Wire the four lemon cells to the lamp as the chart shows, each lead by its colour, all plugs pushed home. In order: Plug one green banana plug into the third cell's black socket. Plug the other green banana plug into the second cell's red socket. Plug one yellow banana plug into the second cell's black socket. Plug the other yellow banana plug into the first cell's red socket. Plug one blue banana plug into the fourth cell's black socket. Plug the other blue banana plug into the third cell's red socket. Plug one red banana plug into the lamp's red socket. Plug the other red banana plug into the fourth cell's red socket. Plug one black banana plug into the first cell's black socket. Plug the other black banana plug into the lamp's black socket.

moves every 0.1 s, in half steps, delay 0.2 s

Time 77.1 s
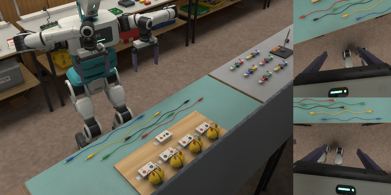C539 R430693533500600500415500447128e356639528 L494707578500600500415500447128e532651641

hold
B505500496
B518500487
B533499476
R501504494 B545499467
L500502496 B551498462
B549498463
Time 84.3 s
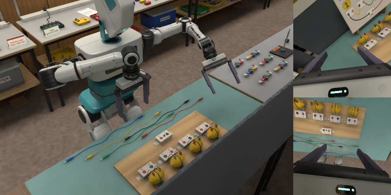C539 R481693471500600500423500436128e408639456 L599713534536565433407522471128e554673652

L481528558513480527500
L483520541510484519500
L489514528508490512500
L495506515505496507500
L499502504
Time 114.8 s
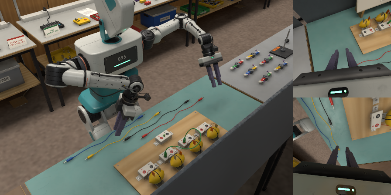C539 R451722460455587482536499407030e412638457 L593723551527583450412500453030e551670655

R406548477477464541500e531514498
R414558483477464538500e549528498
R429572494480470533500e563546494
R444580504483478522500e568560495
R464570508491486511500
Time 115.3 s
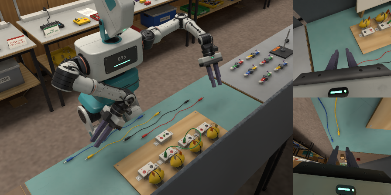C539 R428739455439561450563499423030e423644457 L593723551527583450412500453030e551670655

R482550508497496503500
R493528508
R497514503502500501500
R500506500
hold
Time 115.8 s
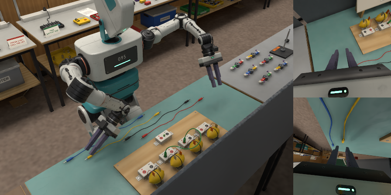C539 R424749457439557445566500425030e431655456 L593723551527583450412500453030e551670655

hold
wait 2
R502510501
R503520503
R502526501
R500524500
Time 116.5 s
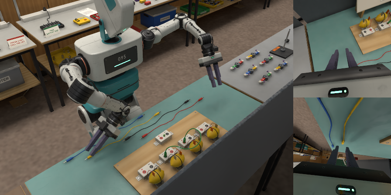C539 R424752457439557446566500425030e432657456 L593723551527583450412500453030e551670655

R500520500
R500514500
R500508500
hold
hold
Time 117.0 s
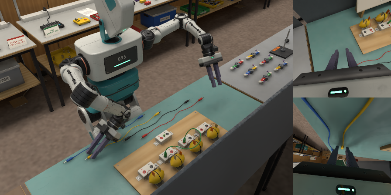C539 R424756457439557446566500425030e434661456 L593723551527583450412500453030e551670655

R500500500501500498470
hold
hold
hold
hold
hold
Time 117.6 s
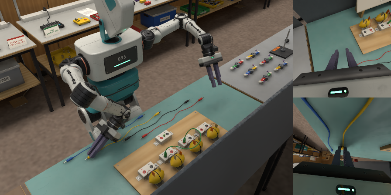C539 R424756457439558446566500425010e433660456 L593723551527583450412500453030e551670655

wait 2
R503478497
R509454492
R522432490504504495500
R539418489508512491500
R561418494514522481500e447432507
R581426501521530470500e449448506
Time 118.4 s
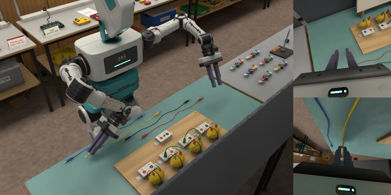C539 R428744456440561449565500424010e426649456 L593723551527583450412500453030e551670655

R596438509522534466500e465470504
R604452514519534463500e488484505
R610464516516534461500e499492504
R613472519514534459500e504498501
R615480523513534458500e507502501
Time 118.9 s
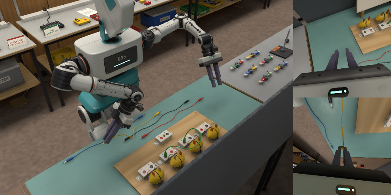C539 R456726458454587482536499407010e418640457 L593723551527583450412500453030e551670655

R617488524511534457500e510504501
R617492524507534456500e510504501
R617494524501534456500e510504501
R615496526500534455500e513502503
R617500527498536456500e515500505
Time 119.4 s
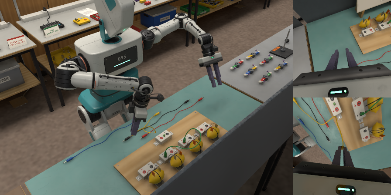C539 R485722464485599499507500400011e422641458 L593723551527583450412500453030e551670655

R617502527495536456500e522498508
R617506527491534455500e529492515
R615510526488534455500e543488524
R615514526487534457500e558486534
R614524527484534460500
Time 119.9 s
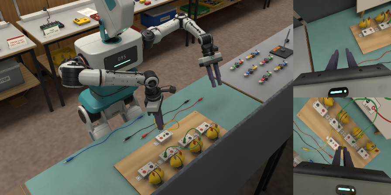C539 R521722472529595490469499405011e430639462 L593723551527583450412500453030e551670655

R608536528483530464500
R584554525487520473500
R557570520490512484500
R528564511e543532521
R506548505e519520509
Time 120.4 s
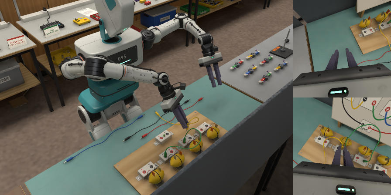C539 R546733478548582470447500415011e451643474 L593723551527583450412500453030e551670655

R497528503
R496514502500500500500
R499506502
hold
hold
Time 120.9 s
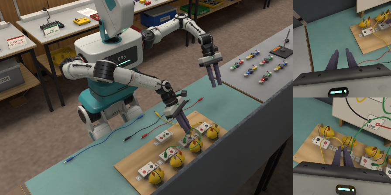C539 R547740479549581469447500415011e454646476 L593723551527583450412500453030e551670655

hold
hold
R500506503501500498500
R499508504500500497500
R499506502
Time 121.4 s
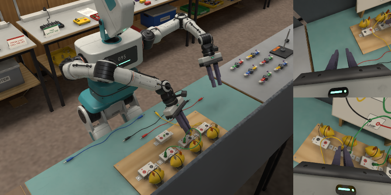C539 R547741479549581469447500415011e454646475 L593723551527583450412500453030e551670655

R500504500
R500506500
R500508500
R500510500
R500510500
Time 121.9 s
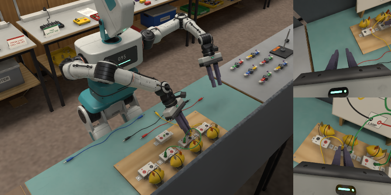C539 R547742479550581469447500415011e455647475 L593723551527583450412500453030e551670655

hold
hold
R500512500502500501500
R499522502
R499526502503500503500
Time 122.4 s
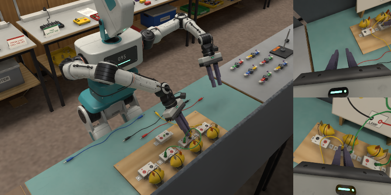C539 R547744479550581469447500415011e455648475 L593723551527583450412500453030e551670655

R499526502
R499528502e502530489
R497530503e499532486
R496524502
hold
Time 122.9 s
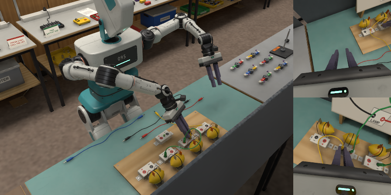C539 R547747479550580468446500416010e455652474 L593723551527583450412500453030e551670655

R499516502
R499508502
R499502502503498503500
R499498502
R499496502500500500500
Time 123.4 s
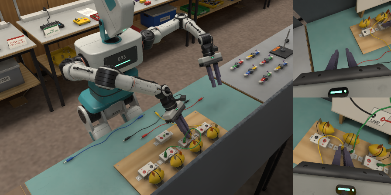C539 R547747479550581469447501415010e455653473 L594723551527583450412500453030e551670655

hold
hold
R499496502500500500512
hold
hold
hold
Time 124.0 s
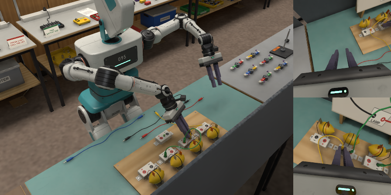C539 R547746479550581469447500415022e455652473 L594723551527583450412500453030e551670655

hold
hold
hold
R489482506 L481500497502500501500
R477462514 L458502490506498505500
R462440523 L435504486518498510500
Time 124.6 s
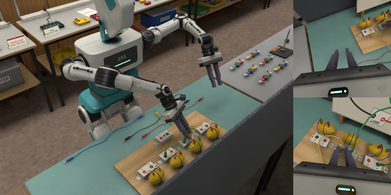C539 R545743480550581469447500415022e454651473 L591723551526583451412500453030e551670655

R451424526500500500508e460438497 L421506482531498516500
R435420517e443428496 L409508479541498523500
R416428502502502501500 L404508480546498527500
R402450476502504501500 L404508480547498528500
R394472451500504503500e397470463 L401510480549498526500e543518352
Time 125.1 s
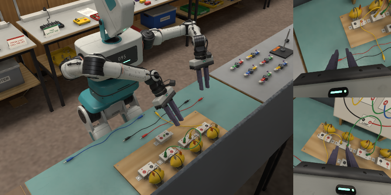C539 R530725484550581469447501415030e440635470 L570725546512597478413499451030e565678633

R392486435500504503500e388482464 L401512480549498526500e527496359
R393492431500504503500e379496466 L404512480546498527500e514480371
R393498431500504503500e373510469 L404514480546498527500e503472381
R394500429500506503500e366538466 L405516481547496528500e491470386
R396500428e356568468 L405518481546496529500e481474391
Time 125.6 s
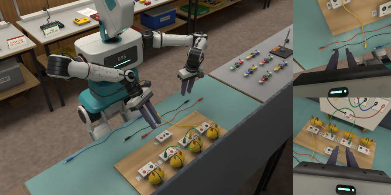C539 R500720468549581467444501417030e407632461 L543728541486596523414500449030e572677596

R394504427500504503500e351588482 L406524480543496530500e473484394
R395504425500506503500e354596500 L408530481542496528500e464494395
R397506424500506503500e361598520 L412536482542498528500e456508398
R395508422500506503500e375588540 L424548484537498524500e451536413
R395508422e392578554 L438560486528496519500
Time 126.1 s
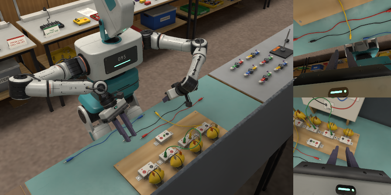C539 R472720448547581466440501420030e367655458 L517735535462570560416500446030e563674566

R398506425500504503500 L464556493515498510500
R400506426500506503500 L486544498
R404506427 L497526500
R412506434 L500512500
R431506448499502502500
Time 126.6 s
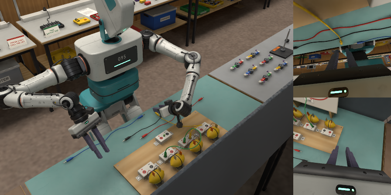C539 R444722427545582465438501422030e343676474 L508748533455557569416500445030e556685556

R451506462 L500502500500500500500
R475502481
R492500493
hold
hold
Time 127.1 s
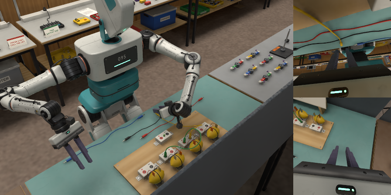C539 R432723419544582464437500422030e339682480 L508749533455557569416500445030e556685556

L500510500
L500522500499500502500
L500526500
L500526500
L500522500
L500516500
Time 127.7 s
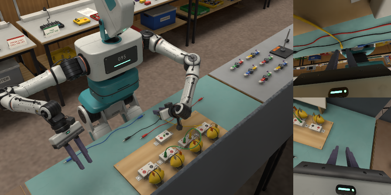C539 R433723419544582464437500422030e339682480 L508753533455557568416499445030e555688556

hold
L500504500
L500502500500500500470
hold
hold
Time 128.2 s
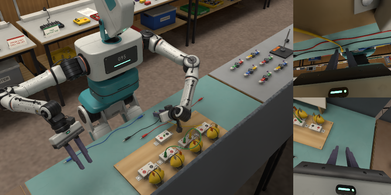C539 R433723419544582464437500422030e339682480 L508756533455558568416499445030e555690555

hold
hold
hold
hold
hold
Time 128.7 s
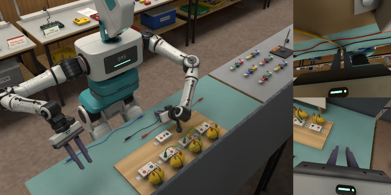C539 R433723419544582464437500422030e339682480 L508756533455557568416499445010e555690555

hold
L500478500
L500454500498500499500e512468508
L503430497491500495500e519446511
L507410495485502490500
L515396489473502482500
L527394481463502476500
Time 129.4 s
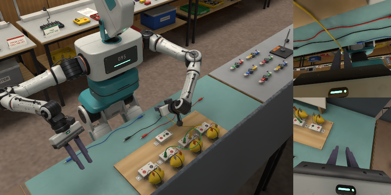C539 R433723419544582464437500422030e339682480 L509741533458564564416499446010e559679559

L542400470457504473500e518406547
L554408462457504473500e509414545
L566424451457504473500e504432541
L578440443457504473500e504452541
L586458437456504475500e507468541
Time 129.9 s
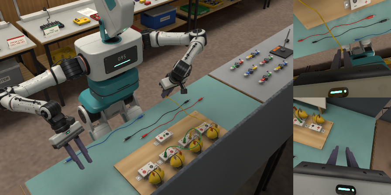C539 R433723419544582464437500422030e339682480 L521715524480592533414500449010e563655571

L592472434454502473500e509478542
L594486431454502473500
L594502431454504473500
L592522434453504472500
L586544440453502472500
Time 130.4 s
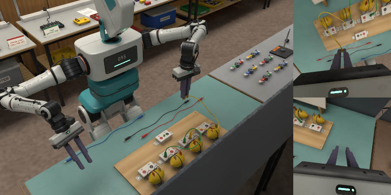C539 R433723419544582464437500422030e339682480 L547709505505599491413499451010e566651583

L570572452453502475500e523550559
L551594465456504478500e520558560
L527600481466504484500e515560547
L508596494479502490500e509552526
L500574500491502495500
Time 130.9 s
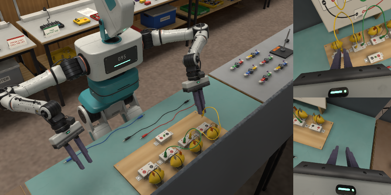C539 R433723419544582464437500422030e339682480 L564728494525585453411500454010e571665596

L496550502
L497528503
L499512502
L499506502
hold
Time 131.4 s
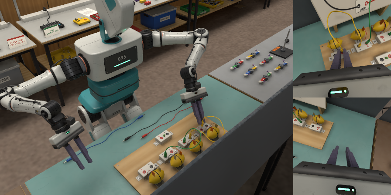C539 R433723419544582464437500422030e339682480 L564740494526582449411500454010e572671597

hold
hold
hold
hold
L500504500
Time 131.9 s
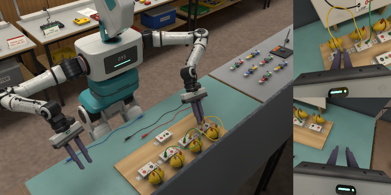C539 R433723419544582464437500422030e339682480 L564740494526582449411500454010e572671597

L500510500
L500510500
L500508500
L500510500
L500510500
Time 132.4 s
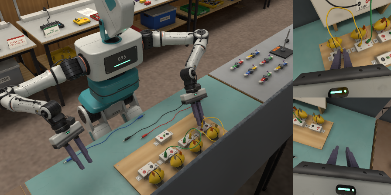C539 R433723419544582464437500422030e339682480 L564742494526582449411500454010e572672597

L500506500
hold
hold
L500510500
L500520500502500501500
L499526502
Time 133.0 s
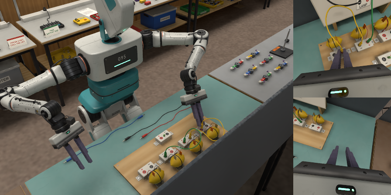C539 R433723419544582464437500422030e339682480 L564744494526582449411500454010e572673597

L499526502503500503500
L499526502
L499528502
L499526502
hold
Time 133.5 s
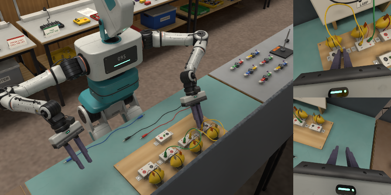C539 R432723419544582464437500422030e339682480 L564747494526582449411500454010e572674596

L499514502503500503500
L499506502502500501500
L499500502
L500494500
hold
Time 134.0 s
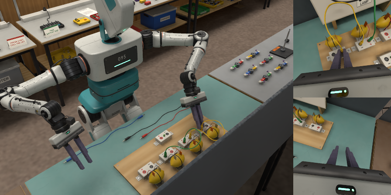C539 R433723419544582464437500422030e339682480 L564747494526582449411500454010e572674597

hold
L500494500498500499511
hold
hold
hold
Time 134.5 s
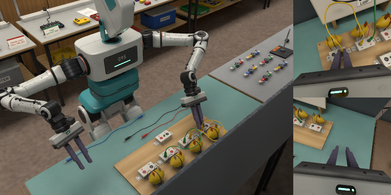C539 R433723419544582464437500422030e339682480 L564747494526582449411500454014e572674597

hold
L499502502
hold
hold
hold
R487502515505494507500 L495484509
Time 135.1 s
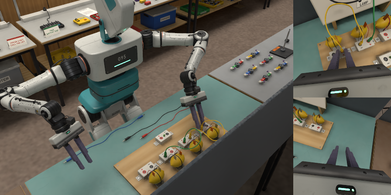C539 R433723419544582464437500422030e339682480 L564746494526582449411500454021e572674597

R472506529511484515500 L489466522e500480521
R468508533517474523500 L484446534e499470531
R468508531519468533500 L480430544502500501508e499468544
R470510532520464538500 L480420557e495468554
R470510532518462540500 L488418566
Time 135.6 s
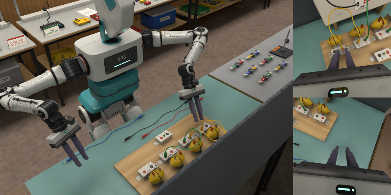C539 R426725425534592481452500412030e341679477 L561735501526582449411500454021e572669604

R470512532516462540500 L516438580500498500500
R470514532511464542500 L545462592
R470514532507464543500 L565482593
R471516530506462542500e543460469 L575494591
R471518528503464542500 L579504589503498500500
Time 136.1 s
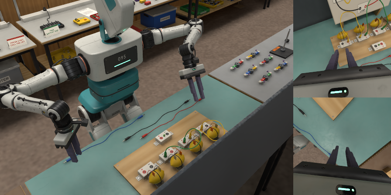C539 R417728435494600500491500400030e351668467 L570720526526582449411500454029e566668631

R471518528499464541500 L580508585
R472522529496464541500 L576510577
R474522527493464542500 L567510569
R475522526492462540500 L553510554
R475524526489462540500e558482473 L538508538
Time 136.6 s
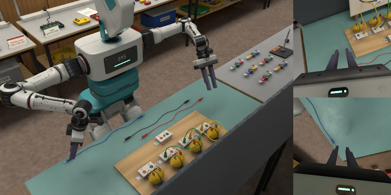C539 R410733442460591490522500403030e363660459 L588722546526582450412500453029e554675652

R476526524484464539500e567484471 L520504520
R478528523481464537500e579494470
R478534523480464535500e593508469
R479536524480466533500
R483536522486478519500 L501500498
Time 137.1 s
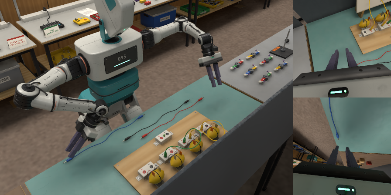C539 R402742449438564455559500419030e384659451 L593723551527583450412500453029e551676655

R484534518493490508500
R488524514
R493512508502500501500
hold
R500502500500500500500
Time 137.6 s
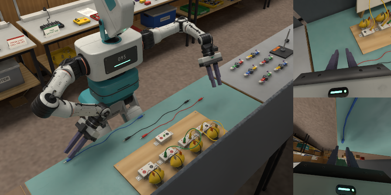C539 R399749453438557447565500424030e396666448 L593723551527582450412500453029e551676655

hold
hold
hold
R500510500
R500520500
R500524500500498500500
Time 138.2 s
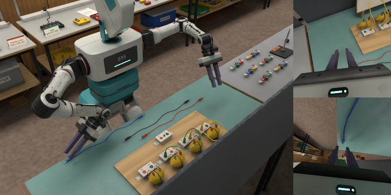C539 R399750453438557447565500424030e397666448 L593723551527582450412500453029e551676655

R502526501
R500522500
R500514500
R500506500
hold
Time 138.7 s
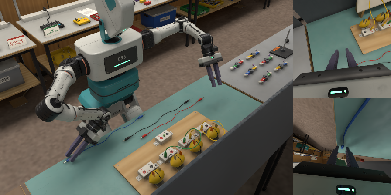C539 R399756453438557446566500424030e400670448 L593723551527582450412500453029e551676655

hold
R500500500501500498470
hold
hold
hold
hold
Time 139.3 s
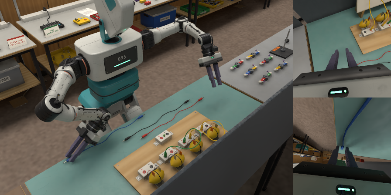C539 R399756453438558446566500425011e399670448 L593723551527582450412500453029e551676655

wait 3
R507482492
R513460485
R525438477505506494500
R538422472512512486500
R553422469518522476500
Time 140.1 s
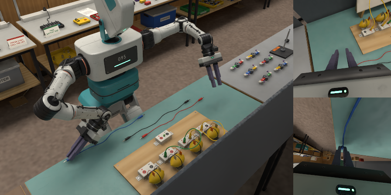C539 R403748450439560449564500423010e394664449 L593723551527582450412500453029e551676655

R567428471522528469500e442452521
R580438474523530462500e466464518
R588448478520530459500
R594458481518532458500
R598468482517532456500
